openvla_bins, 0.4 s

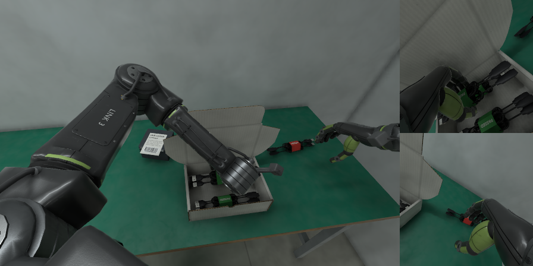R 393 50 572, -20 63 75, -18 -77 61, 56, tips 15 11 124, 21 82 125, 4 83 125, -13 83 122, -27 85 109. L 87 140 615, -1 66 76, 11 75 -65, 44, tips 15 -15 124, 21 -74 125, 4 -74 125, -12 -72 121, -27 -69 109. Base. Head 29 44. Camera 634, 0 -71 -70

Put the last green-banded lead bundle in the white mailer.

128 128 128 128 128 128 150 128 128 128 128 128 128 128 128 128 128 128 128 128 128 128 129 153 153 139 129 129 78 128 128 128 128 128 128 128 128 128 128 128 128 128 128 128 128 128 128 128 128
